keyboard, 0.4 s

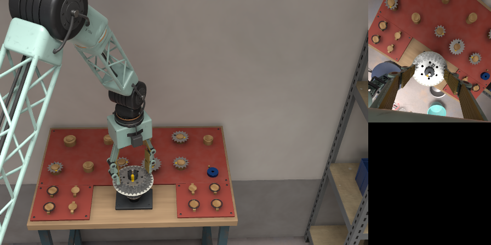R -140 1204 1136, 0 100 0, 88 0 48, 103. Base. Camera 1343, 2 65 76, 100 -3 0

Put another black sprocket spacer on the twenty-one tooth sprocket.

> d31 r44 s4 x45
